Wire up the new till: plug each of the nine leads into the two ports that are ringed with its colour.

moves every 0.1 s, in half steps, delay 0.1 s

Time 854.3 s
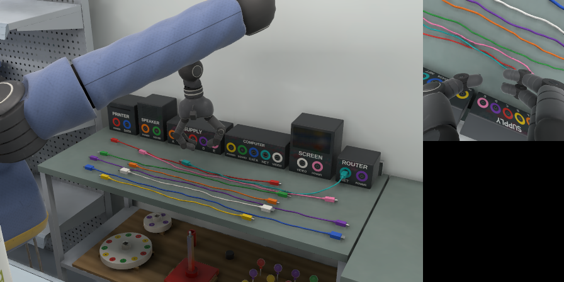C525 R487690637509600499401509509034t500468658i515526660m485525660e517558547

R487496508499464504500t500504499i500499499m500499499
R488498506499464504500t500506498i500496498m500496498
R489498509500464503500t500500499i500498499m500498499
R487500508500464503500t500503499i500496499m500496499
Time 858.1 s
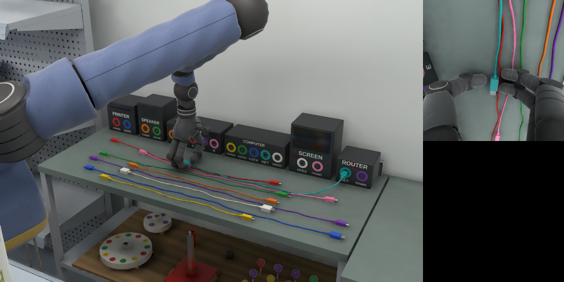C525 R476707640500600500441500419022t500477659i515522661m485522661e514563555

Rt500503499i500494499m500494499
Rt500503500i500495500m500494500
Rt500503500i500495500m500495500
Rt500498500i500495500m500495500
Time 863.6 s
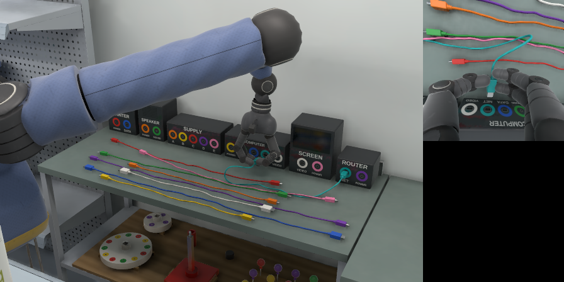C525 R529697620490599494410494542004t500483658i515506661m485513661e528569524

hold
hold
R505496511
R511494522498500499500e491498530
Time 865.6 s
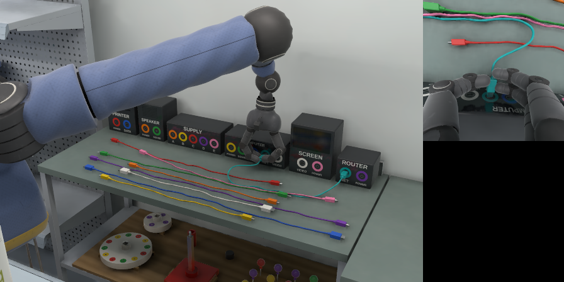C525 R534699630492599493409496542004t500483658i515506661m485513661e525571535

R502496504t500519489i500483490m500483490
R501494506t500521487i500482488m500481489
Rt500523485i500480487m500479487
Rt500524484i500479486m500478486
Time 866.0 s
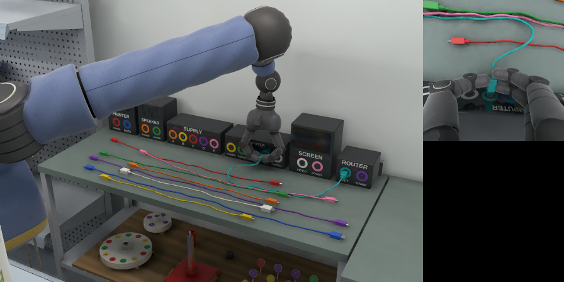C525 R534699630492599492409496542004t500483659i515506661m485513661e525571536

hold
hold
R503494509502500497500
R505494513504500498500
R506494516505500496500
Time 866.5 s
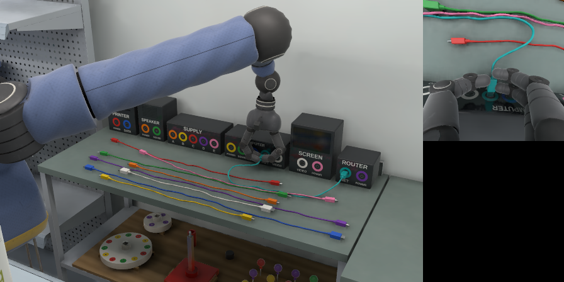C525 R534699630493600493409496542004t500483659i515506661m485513661e525571536

R508496520505500496500
R508494523505500496500
R510494524
R512494525504500498500
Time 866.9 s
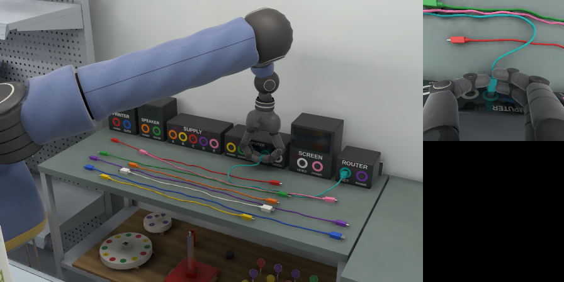C525 R534699630494600496409497542004t500483659i515507661m485513661e526571534

hold
hold
R506490519497500500500
R502486514495500504500
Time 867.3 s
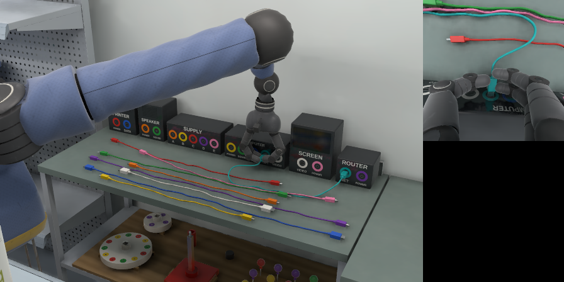C525 R535700630495600497409497542004t500483659i515506661m485514661e526572533

R500486510493500503500
R499486504493500503500e490490522
hold
hold
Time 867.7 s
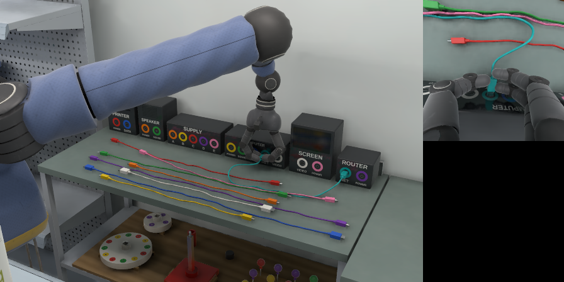C525 R534699630492599493410496542004t500483659i515506661m485513661e525571535

R502490511501500498500
R504490515504500498500
R506490519505500496500
R508490523506500495500
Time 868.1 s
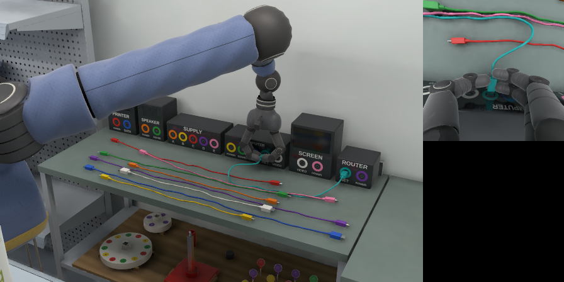C525 R534699630492600494410496543004t500483659i515506661m485513662e525570535

R509490526
R511490527505498496500
R512490528
R512490528504500498500
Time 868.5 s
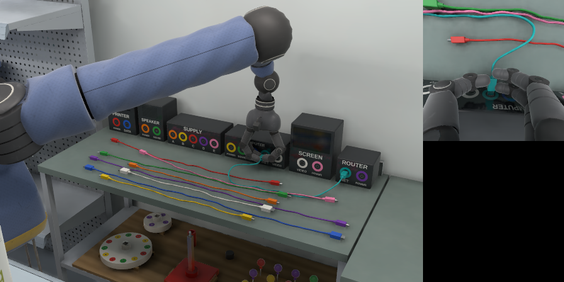C525 R535699630495600496410497543004t500483659i515507661m485513662e526571534

hold
hold
hold
hold
R506488519500498500500
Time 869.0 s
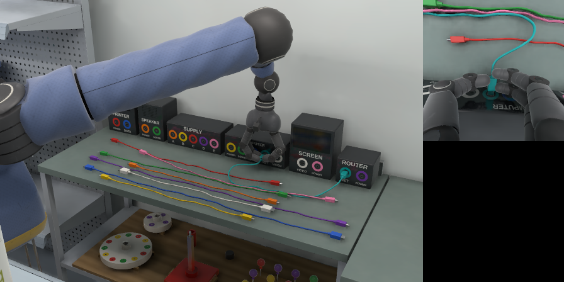C525 R535699630495600497410497543005t500483660i515506660m485513662e526571534

R500488510497498500500
R497488500496498502500
R491488491495498504500
R485488480
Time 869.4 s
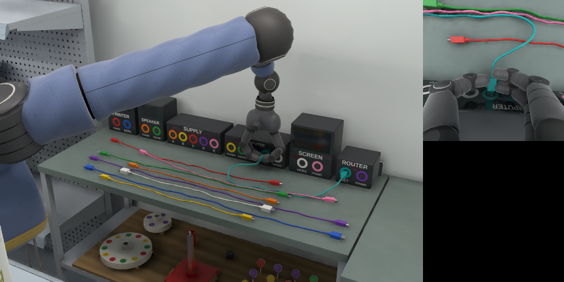C525 R534699630494600495410496543004t500482660i515506660m485513662e526571534

R477486467496498499500
R472488453m500478487e507490473
R473492454497500500500t500521487i500483490m500481489
R483494471t500520487m500482489
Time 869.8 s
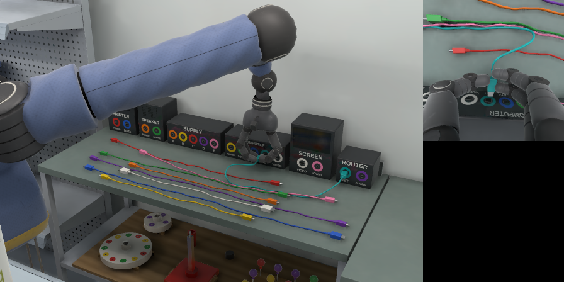C525 R531697624493600493409497542004t500483659i515506660m485513662e527568529

Rt500519488i500484491m500483490
R497498500
hold
hold
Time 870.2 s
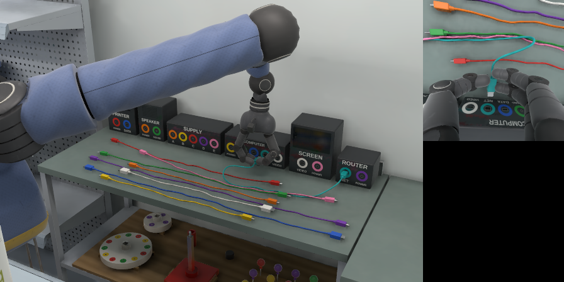C525 R529697621493599492410497542004t500482660i515506661m485513662e528568526

hold
R497496498
R497496498
hold
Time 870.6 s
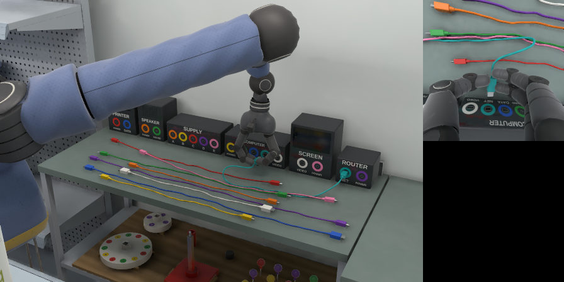C525 R529697620492599492410496542004t500482660i515506661m485513662e528568526

hold
hold
hold
hold
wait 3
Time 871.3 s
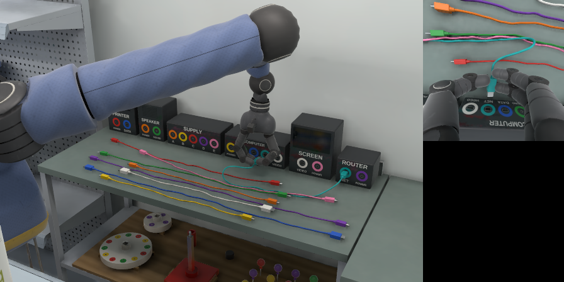C525 R529697620492599492410496542004t500482660i515506661m485513662e528568526

hold
R503496509
R510496521
R512496528
R512496528500500497500
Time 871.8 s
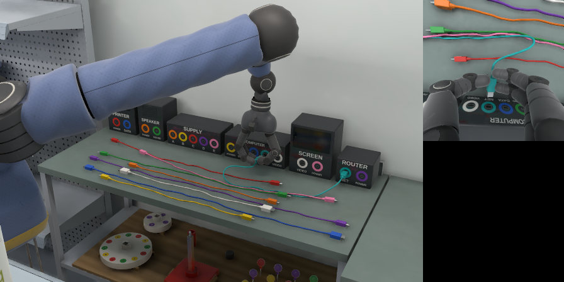C525 R530697622492599492410496542004t500482660i515506661m485513662e527568528

R508496520
R504498515
R502502511501500498500
R503506509
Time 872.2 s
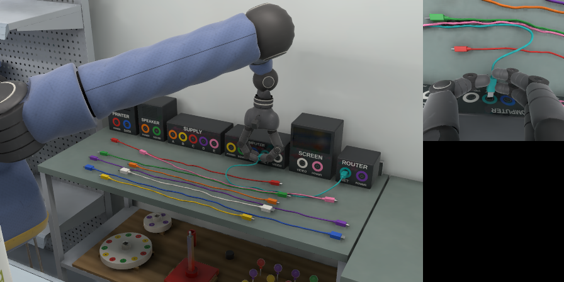C525 R533697627493599492410497542004t500482660i515506661m485513662e526569533

R503506507
R501506506
R499504504
R499502504t500521486i500482488m500481488
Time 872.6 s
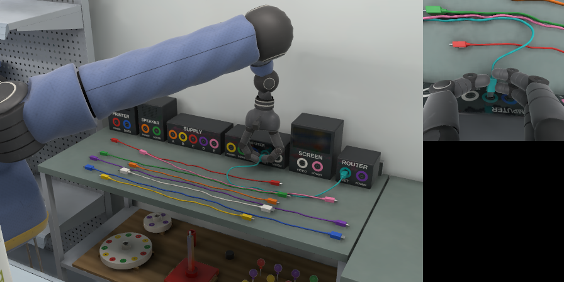C525 R534699629493599492410497542004t500482660i515506661m485513662e526570535

R502498501t500523484i500480487m500479487
R503496500t500525483i500479486m500477486
R496494502
R491494506
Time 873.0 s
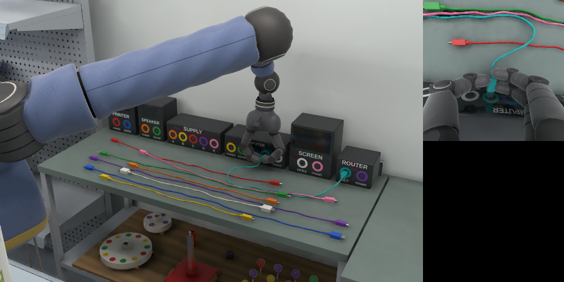C525 R534700629494599492410497542004t500483659i515506661m485513662e525571535

R494494505
R500496503e495500514
R502496504
R503494507
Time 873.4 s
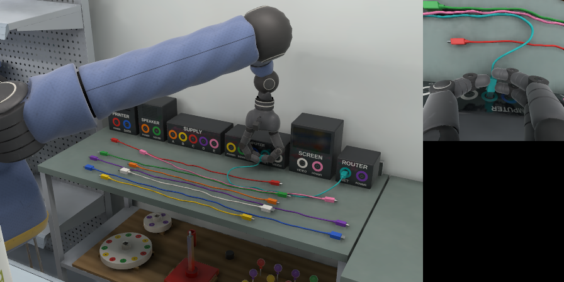C525 R534699630494599492410498543004t500483659i515506661m485513662e525570536

hold
hold
R503496509501500498500
R504496512504500498500
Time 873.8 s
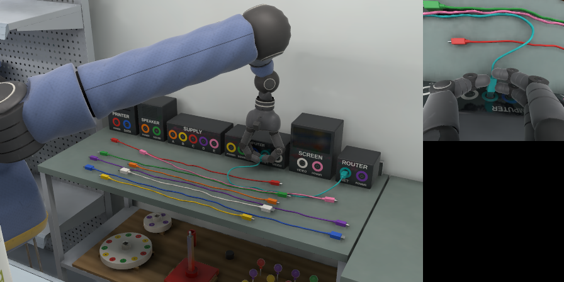C525 R534699630493599492409497542004t500483660i515506661m485513662e525570537

hold
hold
R500494503
R494492491498500499500
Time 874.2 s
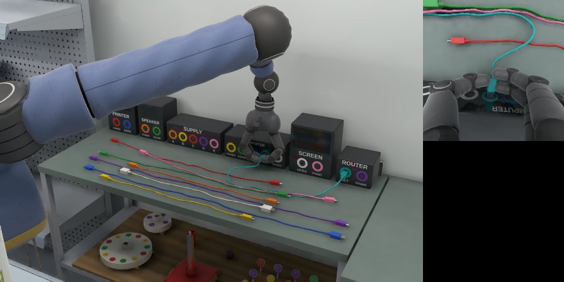C525 R534700630494600494409497542004t500483660i515506661m485513662e525570536

R486490478497500500500
R478486465
R475484456
R473482454
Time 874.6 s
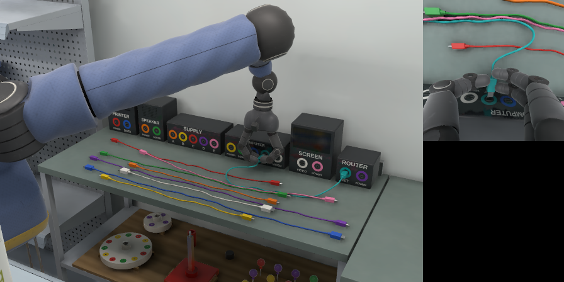C525 R532698627494600493409498542004t500483660i515506661m485513662e526569532

R483488471t500524483m500478486
R491494491499500502500t500521486i500482488m500481488
Rt500519488i500484490m500482490
hold
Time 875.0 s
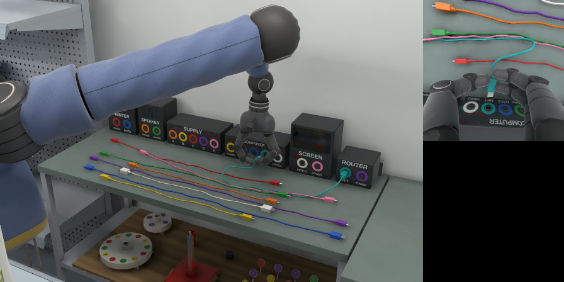C525 R529696620494600493409497542004t500483660i515506661m485513662e528568525

hold
R498496499
R501498506
R506498516e494502523
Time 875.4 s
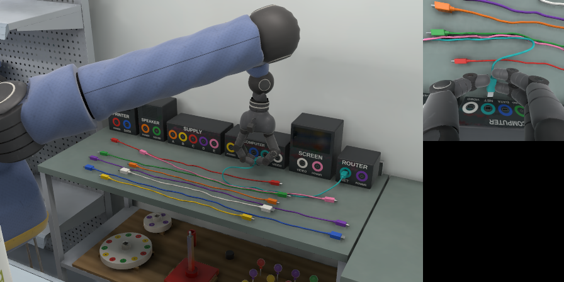C525 R529696620493599492409497542004t500483660i515506661m485513662e528568525

R510498524
R511498527
R511500522
R507498517501498498500
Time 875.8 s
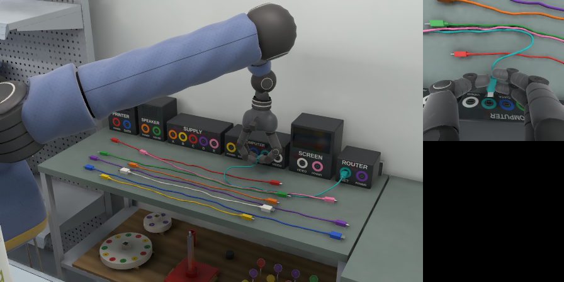C525 R531697625493599492409497542004t500483660i515506661m485513662e526568530

R504500512
R501504508
R501508508
R501508508
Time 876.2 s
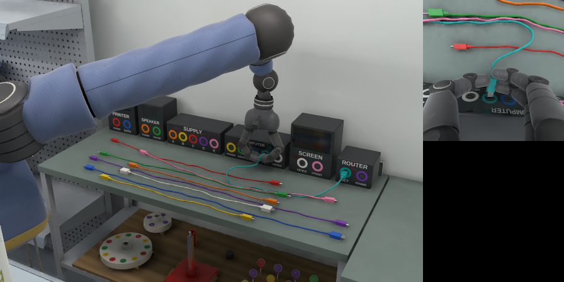C525 R533698628494600493409497541004t500483660i515506661m485513662e526569533

R501506506
R500504503
hold
R502498501
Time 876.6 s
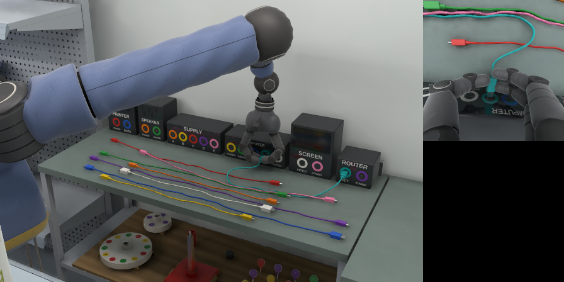C525 R534700629494600493409497541004t500483660i515506661m485513662e525571535

R500496500
R493496503
R493494507
R498494506
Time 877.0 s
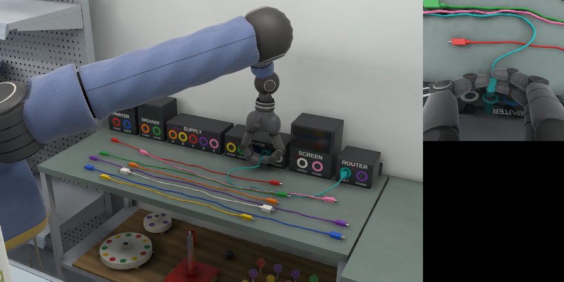C525 R534700629494600493409497541004t500482660i515506661m485513662e525571535

R504494505t500521486i500482489m500481488
R503496507t500523484i500480487m500479486
R503496509t500525482i500479486m500477485
hold
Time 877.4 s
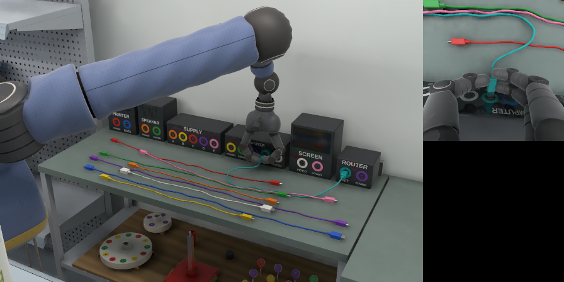C525 R534700629494600492409497541004t500483660i515506661m485513662e525571536

R501494508500500500500
hold
hold
R504494512501500498500
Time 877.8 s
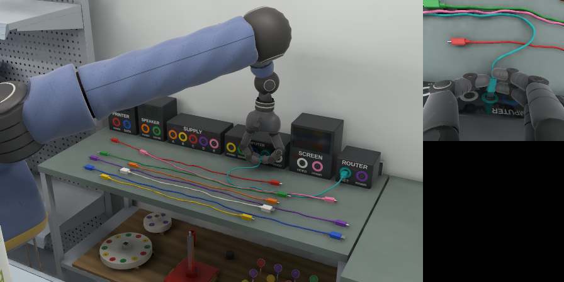C525 R534700629493599492409497541004t500483660i515506661m485513662e525571536

R504492515504500498500
R506492519505500496500
R508492520505502496500
R508490523505502496500
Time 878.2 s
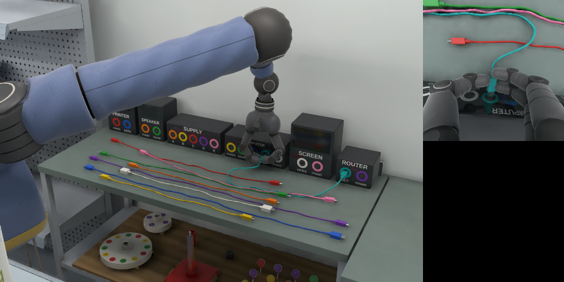C525 R534700629495600493409498541004t500483660i515506661m485513662e525571535

R510490524506500499500
R512490525
R511490527504500498500
hold
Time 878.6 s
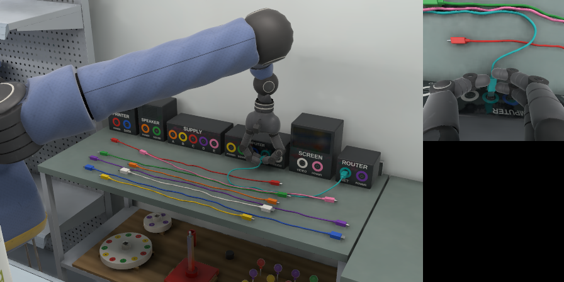C525 R535700629495600496409498541004t500483660i515506661m485514662e526572534

hold
R506484519499500502500
R504482512495500504500e490488522
R500482507493500503500
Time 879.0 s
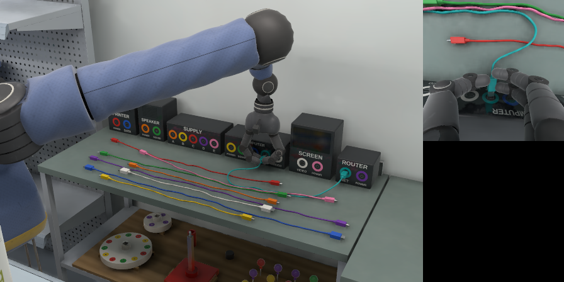C525 R534700629496600496409498541004t500483660i515506661m485514663e526572533

R497484505496500502500
R498486503
R499488504
R501492506501500498500
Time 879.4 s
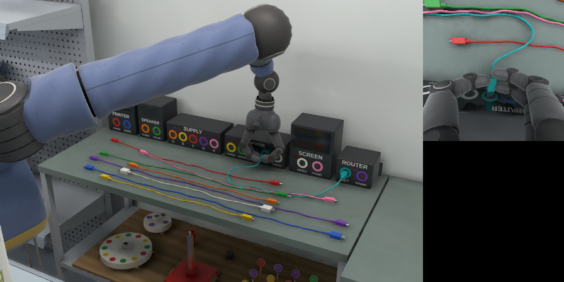C525 R534699630494600492409497541004t500483660i515506661m485513663e525570536

R502492511504500498500
R504492515505500496500
R507492517505500496500
R508492520505500496500
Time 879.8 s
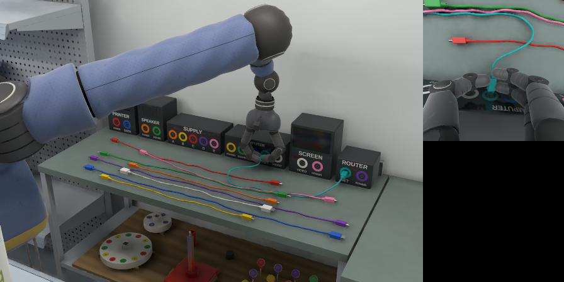C525 R534699630494600494409498541004t500483660i515506661m485513663e525570535

R508492523
R510490524504502498500
R510490524504502498500
R510490524504500498500
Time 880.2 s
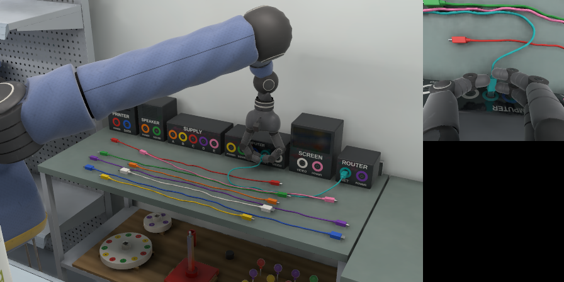C525 R535699630495600495409498541004t500483660i515506661m485514663e526570534

hold
hold
R506488516500500500500
R500488507497500500500
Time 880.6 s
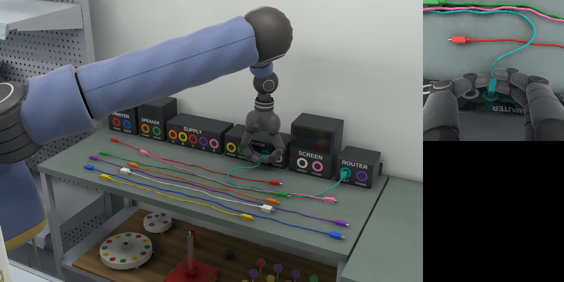C525 R535699630496600496409498541004t500483660i515506661m485514663e526571534

R496488499496502502500
R491488491496502502500
R484486477496500502500
R476486464
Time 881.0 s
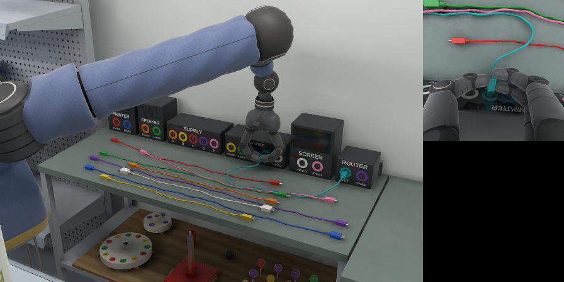C525 R534699630494600494409497542004t500483660i515506661m485513663e526570534

R475488456t500523484i500480487m500479486e509494467
R475490458t500520487i500483489m500481488e507494473
R484492474t500520488i500483490m500482489
hold
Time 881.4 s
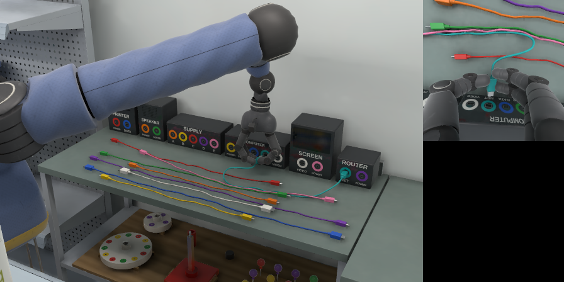C525 R530697621494600493409498542004t500482660i515506661m485513663e527568527

hold
R497498500
hold
R496498499
